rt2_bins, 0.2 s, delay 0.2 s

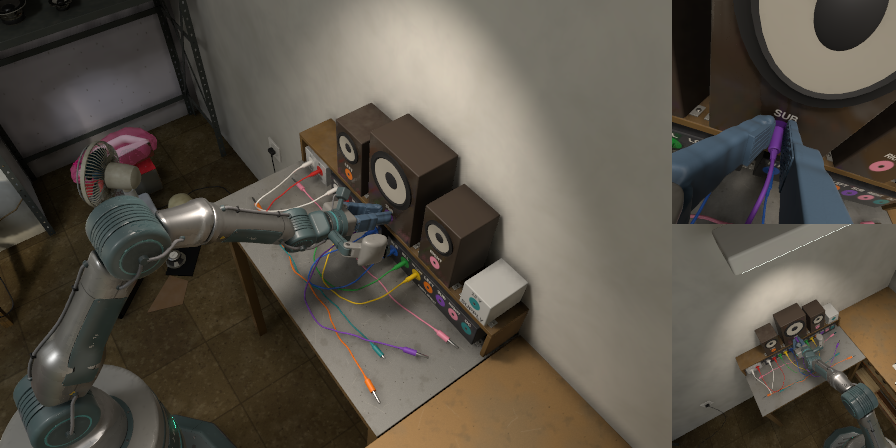R 781 239 166, 90 19 -39, 26 -96 14, 12. Base. Camera 456 -517 1167, 16 60 -78, 95 -30 -3

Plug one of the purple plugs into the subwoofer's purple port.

0 126 127 128 128 128 128 255 128 128 128
